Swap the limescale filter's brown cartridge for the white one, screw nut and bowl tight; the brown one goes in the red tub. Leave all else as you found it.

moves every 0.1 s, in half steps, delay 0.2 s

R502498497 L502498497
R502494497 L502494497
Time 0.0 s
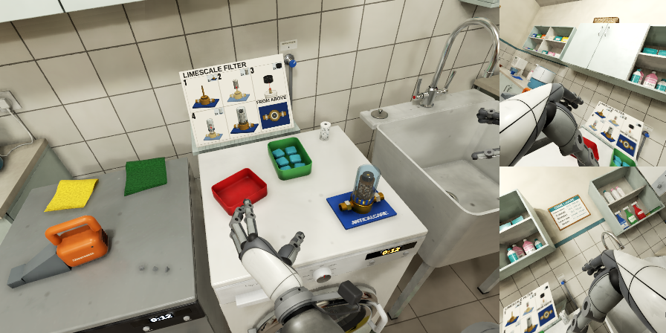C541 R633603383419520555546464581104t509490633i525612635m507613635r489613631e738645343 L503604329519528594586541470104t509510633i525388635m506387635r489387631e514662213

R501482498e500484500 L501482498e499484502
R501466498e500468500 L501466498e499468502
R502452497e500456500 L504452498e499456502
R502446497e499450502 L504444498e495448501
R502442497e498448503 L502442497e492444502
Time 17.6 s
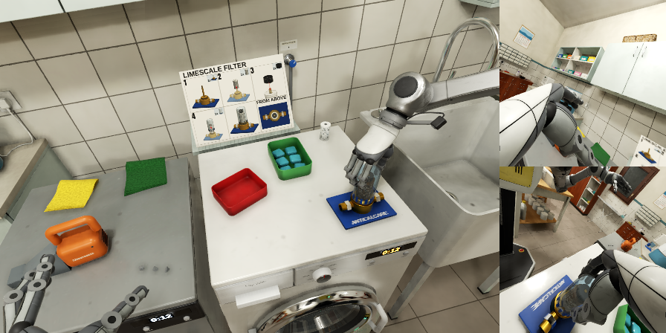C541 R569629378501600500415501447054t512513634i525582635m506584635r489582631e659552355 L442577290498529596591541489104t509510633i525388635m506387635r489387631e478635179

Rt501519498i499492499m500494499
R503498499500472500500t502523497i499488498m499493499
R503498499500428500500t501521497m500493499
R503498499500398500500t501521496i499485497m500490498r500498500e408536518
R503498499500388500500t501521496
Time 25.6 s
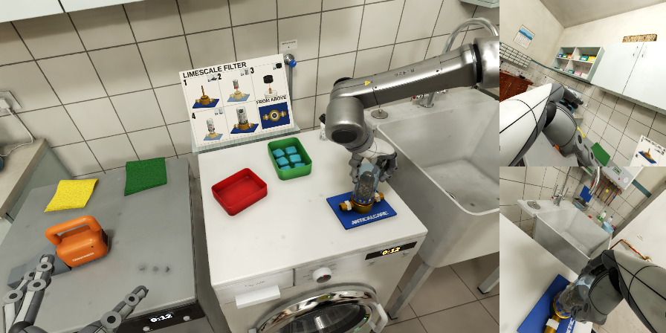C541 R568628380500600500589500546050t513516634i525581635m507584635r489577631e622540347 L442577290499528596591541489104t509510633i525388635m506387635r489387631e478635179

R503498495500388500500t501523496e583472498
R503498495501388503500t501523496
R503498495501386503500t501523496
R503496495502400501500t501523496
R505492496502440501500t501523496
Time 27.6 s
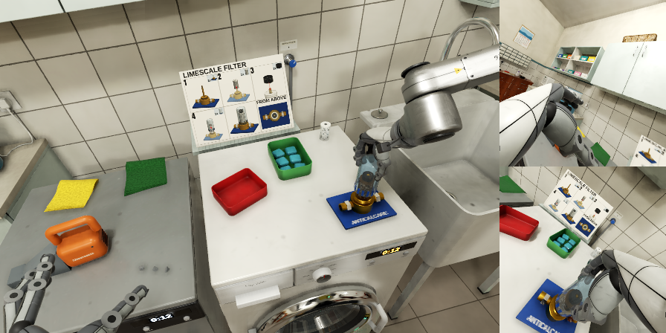C541 R568615379500600500477500597050t513517634i525581635m507584635r489578631e654529344 L442577290498529596591541489104t509510633i525388635m506387635r489387631e478635179

R453428481500518500500t500522496e443462475
R420474471500520500500t500522496
R400510464501522498500t500522496
R395526461501522498500t500522496i499489498
R407542464500522500500t500522496
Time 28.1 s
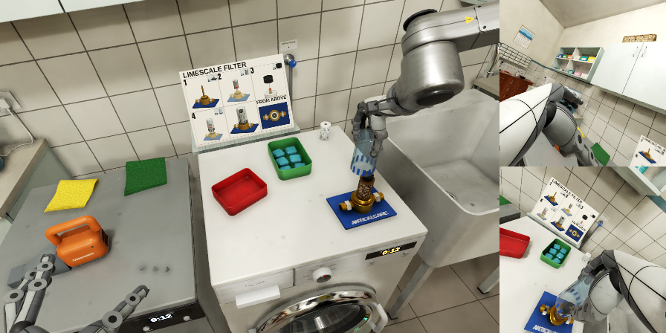C541 R556598375500600500493500600050t513516634i525580635m507584635r488577631e637522338 L442576290498529596591541489104t509510633i525388635m506387635r489387631e478635179

R423562469502522501500t500522496
R449586477502518501500t500522496
R470602484502514501500t500522496e425548505
R488606493501512503500t500522496e444550509
R498600496501510503500t500522496
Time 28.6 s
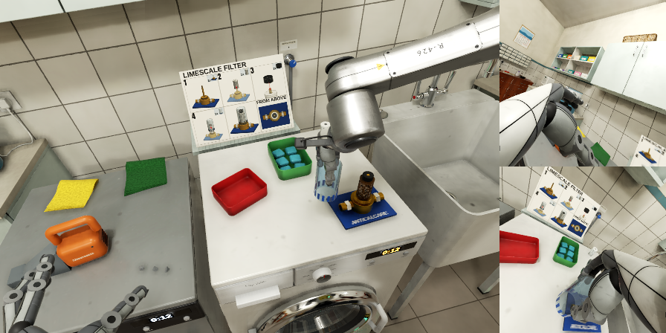C541 R535615367501600500511500599050t513516634i525580635m507584635r488577631e611531338 L442577290498529596591541489104t509510633i525388635m506387635r489387631e478635179

R503582499500508500500t500522496
R503560499500506500500t500522496
R502542497t500522496
R504530498t500522496
R504518498t500522496
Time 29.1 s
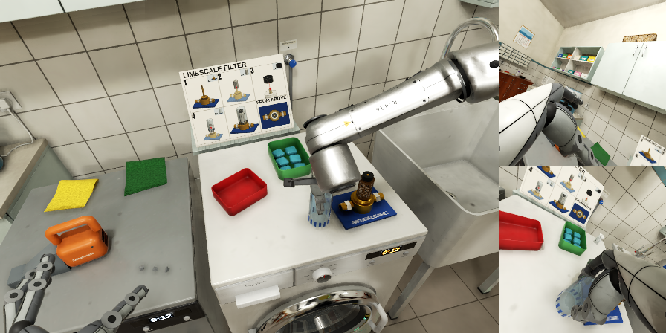C541 R534637367500600499519501598050t513517634i525580635m507584635r488577631e603541341 L442577290498529596591541489104t509510633i525388635m506387635r489387631e478635179

Rt500522496
Rt500522496
Rt499522496
R503500499t499520497i499490498m499493499
Rt500509499i500496499m500497500r500499500
R503500499500498500500t500499500i500501500m501500500r500501500
Rm500501500
Ri500501500m500501500r500501500
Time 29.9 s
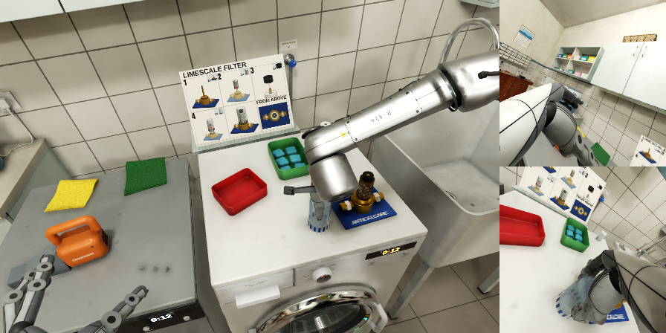C541 R534640367500600500519500598051t513516634i525581635m507584635r488577631e603543341 L442577290498529596591541489104t509510633i525388635m506387635r489387631e477635179

Rt500501500i500501500m500501500r500501500
Rt500499500i500502500m500502500r500502500
R502488497500514500500t499495500i500506500m500506500r500507500
R504472498502536501500t499492500i500510500m500508500r500513500
R503454499502560501500t499495500m500505500r500513500
R503442499500578500500t500499500
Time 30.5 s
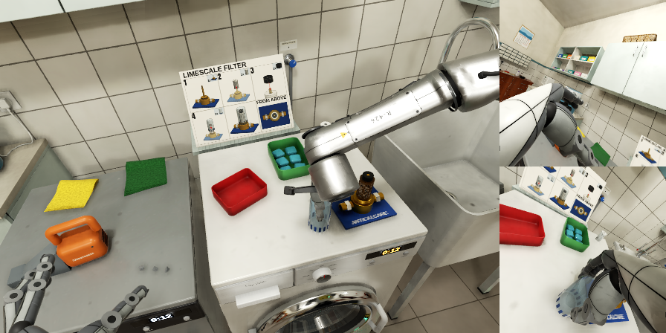C541 R534639367500600499525501597060t512511634i525586635m507589635r488582631e601542340 L442576290498529596591541489104t509510633i525388635m506387635r489387631e477635179

R504436498498586499500
R504434498500590500500i499501500e460524486
R507438500500590500500e464536495
R513446501498592499500
R520458502498592499500
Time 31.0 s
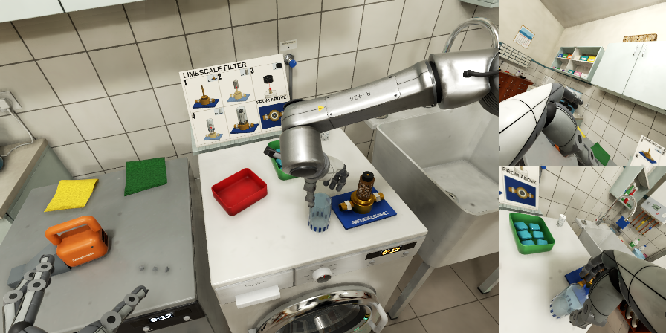C541 R535624367499600501583501556068t512509634i525593635m507592635r488593631e593546336 L442577290498529596591541489104t509510633i525388635m506387635r489387631e478635179

R526468504501590498500
R521480503501564498500e486528501
R511490502500530500500e489512496
R504496498
hold
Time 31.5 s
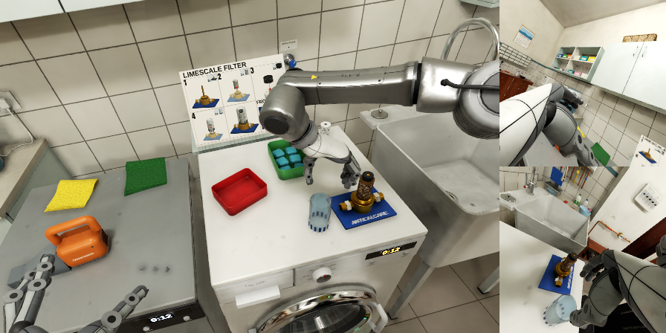C541 R539615369500600501599500490068t512509634i524593635m507592635r488593631e589553337 L442577291498529596591541489104t509510633i525388635m506387635r489387631e478635179

hold
hold
hold
R526500506500504500500t500501500i500499500m500499500r500499500e511486504
R554500515500508500500t501504500i500496500m500496500r500496500e535474516
R582498525500512500500t501508500i500492500m500492500r500492500e562470529
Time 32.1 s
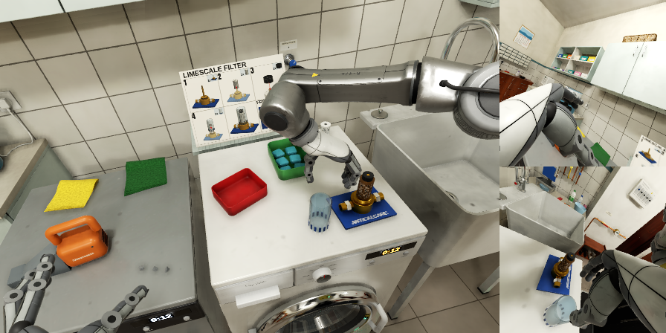C541 R540616369500600500599500488068t512509634i524593635m507592635r488593631e590552337 L442577290498529596591541489104t509510633i525388635m506387635r489387631e478635179

R598500530498516499500t502510500i500495500m500495500r500495500e576478536
R608502534498520499500t501504500i500495500m500495500r500495500e584480535
R602502532498526499500t501503500i500495500m500496500r500495500e577488531
R569500520498550499500i500498500m500499500
R534500509500574500500t500509499i500495499m500497499
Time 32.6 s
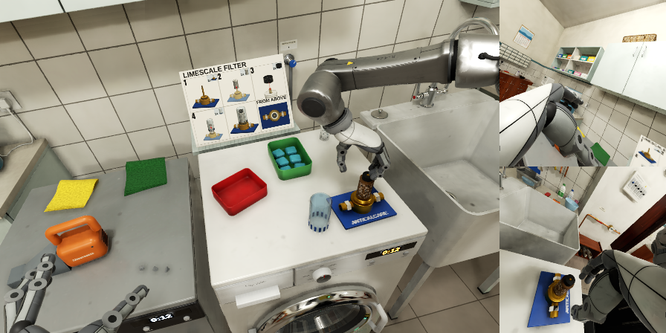C541 R564616377500600500596500472051t513517634i524584635m507584635r488585631e611544346 L442576290499529596591541489104t509510633i525388635m506387635r489387631e478635179

R513500501500586500500t500501500i500499500m500499500
R507500500500588500500t500504500i500497500m500498500
R506500497498590499500t500497501i500501501
R506500497499590502500e546516520
R504498498499590502500
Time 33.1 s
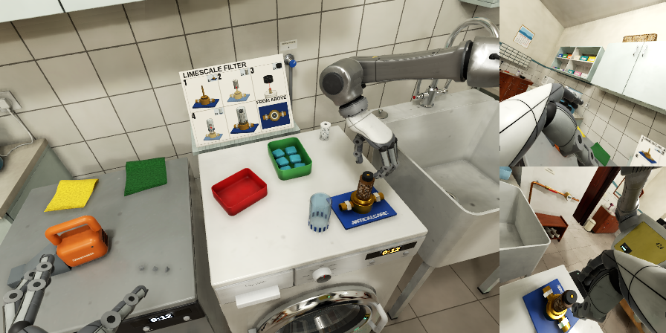C541 R569617379501600500552500415043t514522634i524581635m507582635r488582631e620552352 L442577290499529596591541489104t509510633i525388635m506387635r489387631e478635179

R504498498499590502500
R502498497499588502500
R502498497501588503500
R502500497501590503500
R502498497501590503500
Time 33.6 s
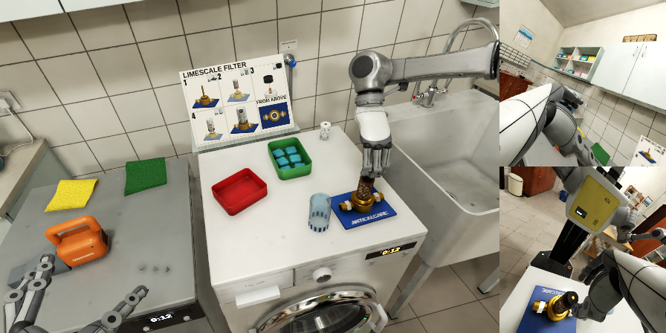C541 R569617378501600500475500403046t514520634i524582636m507581635r488582631e638551355 L442577290499529596591541489104t509510633i525388635m506387635r489387631e478635179

R502498497501590503500
R499498497501590503500
R499498497501588503500
R499496497502582504500
R502496497502552504500
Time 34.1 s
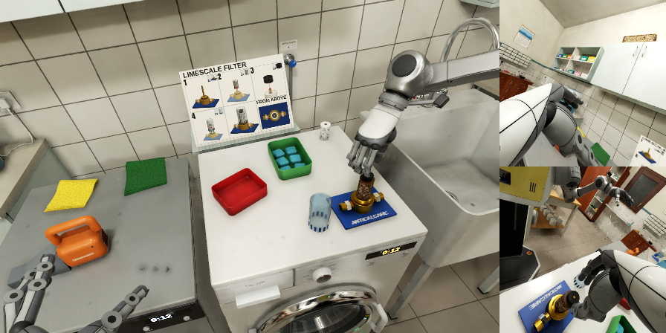C541 R569617378501600499413501451046t513520634i524582636m507581635r488582631e658542351 L442576290499528596591541489104t509510633i525388635m506387635r489387631e478635179

R502496497501520503500
hold
hold
hold
R504498498502500501500
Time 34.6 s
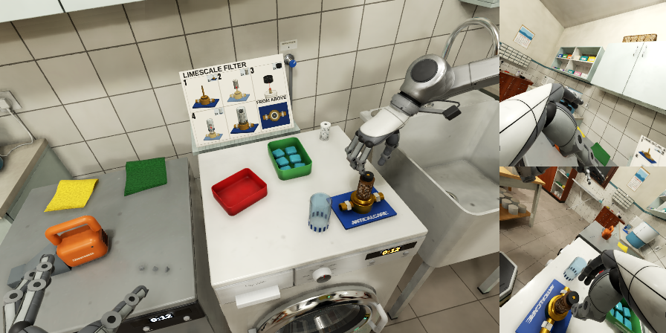C541 R569617378500600499404500473046t513520634i524582636m507581635r488582631e662538348 L442577291498529596591541489104t509510633i525388635m506387635r489387631e478635179

hold
hold
R501518498t500501500i500499500m500499500r500499500
R498536499t501503500i500497500
R500542500t501506500i500494500m500495500r500495500
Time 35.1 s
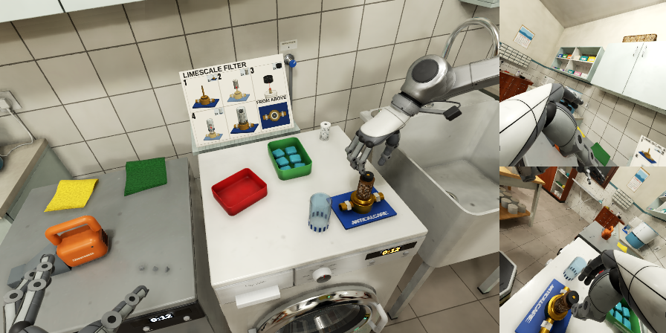C541 R569618378500600500404500473045t514520634i524582636m507581635r488582631e663539348 L442576290498529596591541489104t509510633i525388635m506387635r489387631e478635179

R501536498t501506500i500494500
R502520497t501505500i500495500m500495500r500495500
Rt500503499i500497499m500499500r500496500
Rt501510498i500494499m500497500
Rt500502500i500498500
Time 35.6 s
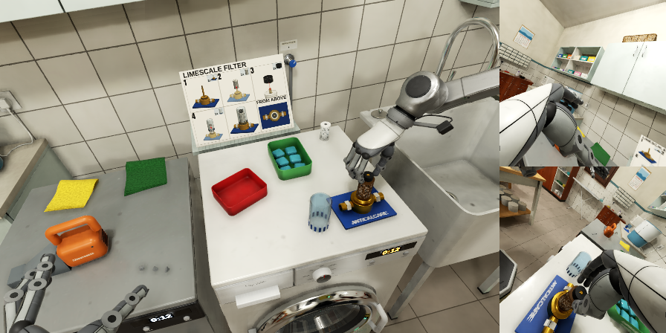C541 R568626378500600500404500473032t515527634i524574636m507576635r488576631e662543351 L442576290498529596591541489104t509510633i525388635m506387635r489387631e478635179

Rt500498500i500496500m500495500r500496500
Ri500496500m500495500r500495500
Rm500495500
Ri500496500m500495500r500495500
Ri500496500m500495500r500495500
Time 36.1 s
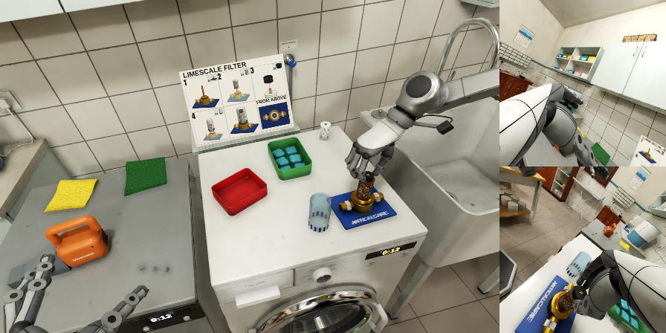C541 R568626378500600500404500473026t515526634i524568635m507570635r488570631e662543351 L442577290498529596591541489104t509510633i525388635m506387635r489387631e478635179

Ri500496500m500495500r500495500
Ri500498500m499500500r500495500
Rt501509499i500497499m499498499r500496500
Rt501518496i499492497m500496498
Rt502520495i499491496m500494497
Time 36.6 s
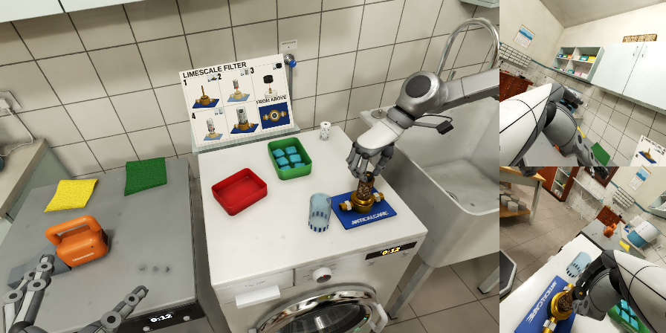C541 R568626378500600500404500473023t515527634i525565635m506566636r488563631e662543351 L442577290498529596591541489104t509510633i525388635m506387635r489387631e478635179

Rt501514497i499492497m500495498
Rt501515497i499490497m500493498r500498500
Rt501515496
Rt501515496
R504500498500492500500t501515496
R504500498500454500500t501515496
R504500498500412500500t501515496e443548529
R504500500500388500500t501517495i498490496m499492497
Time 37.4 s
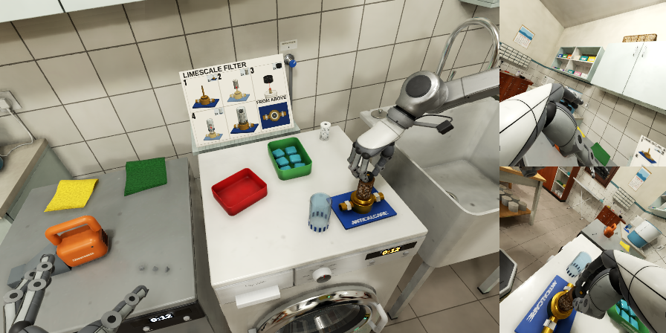C541 R568626378500600500404500471020t515529634i525564635m507566636r488560631e662544351 L442576290498529596591541489104t509510633i525388635m506387635r489387631e478635179

R503500499500384500500t501520495i498488496
R503500499501384498500t502522493i498487495m499491496
R503500499501384498500t502521493m500491496
R502500501499384497500t501521493e381522493
R502498501499384497500t501521493
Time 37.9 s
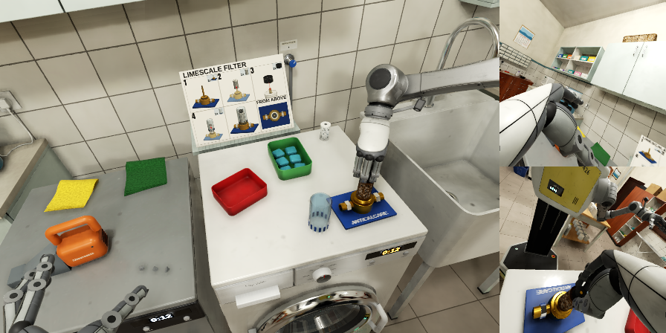C541 R569626378499600500475500403019t515530634i526564635m506566636r488560631e637557357 L442576290498529596591541489104t509510633i525388635m506387635r489387631e478635179

R500498500502384497500t501521494
R500498500504382498500t501521494
R500498500503382499500t501521494
R500498500501384498500t501521494e458452468
R500498500501384498500t501521494
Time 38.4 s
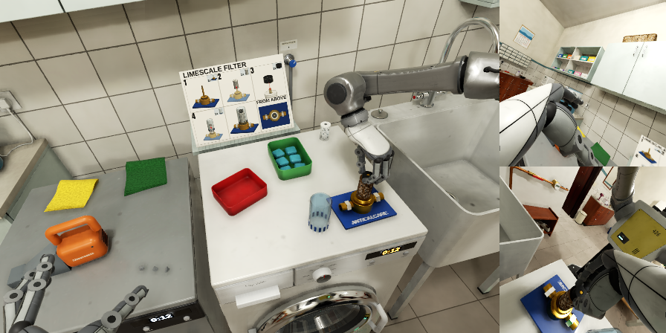C541 R569626379499600499571500429019t515530634i526564635m507566636r488560631e617555352 L442576290498529596591541489104t509510633i525388635m506387635r489387631e478635179

R498498499503384499500t501521493
R499498497503384499500t501521493
R499498497503382499500t501521493
R499498497502382501500t501521494e542444483
R499498497500382500500t501521494
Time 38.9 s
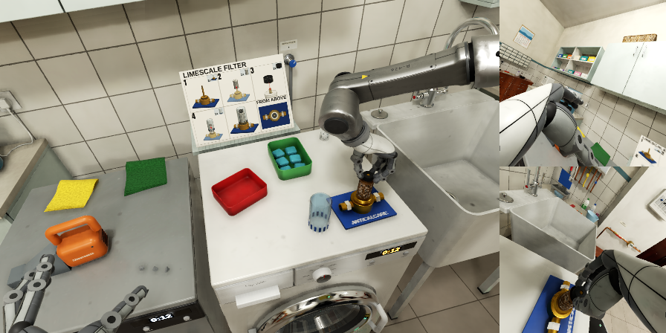C541 R569626379500600499597500525019t515530634i526564635m507566636r488560631e618540346 L442576290499528596591541489104t509510633i525388635m506387635r489387631e478635179

R499498497500384500500t501521494
R500498496502384501500t501521494
R500498496501384503500t501521493e600484503
R501498494499384502500t501521494
R501498494499384502500t501521494
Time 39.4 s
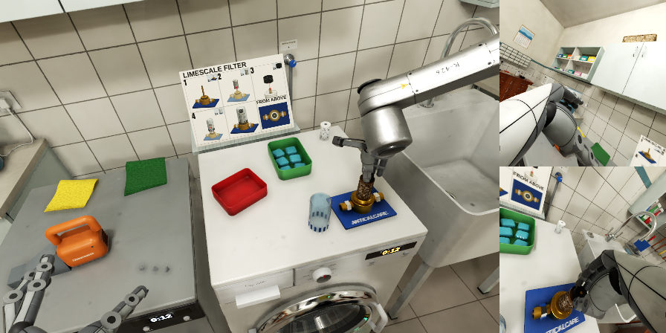C541 R568626379501600500527499596019t515530634i526564635m506566636r488560631e638531345 L442577290499528596591541489104t509510633i525388635m506387635r489387631e478635179

R501498494499392502500t501516496i498490497m500493497e609532511
R503498495501430503500t500505499i499497499m500497499
R502498497501470503500t500499500i500501500m500501500
Rr500501500
Rt500499500m500501500r500502500
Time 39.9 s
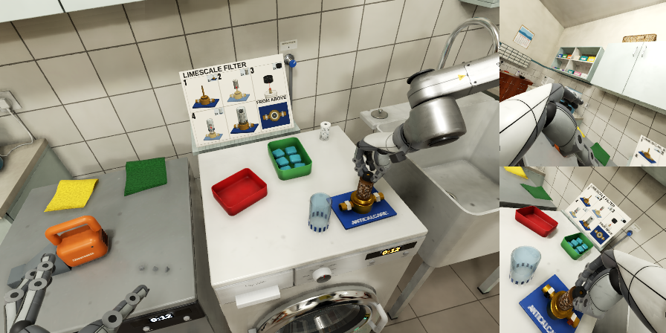C541 R568625379501600501448500585020t515529634i526565635m507567636r488560631e659536347 L442576290498529596591541489104t509510633i525388635m506387635r489387631e478635179

Ri500501500m500501500
Rt500498500i500503500m500503500r500504500
Rt499494500i500510500m500509500r500509500
Rt499493500i499511500m500510500r500512500
Rt499496500m500507499r500513500
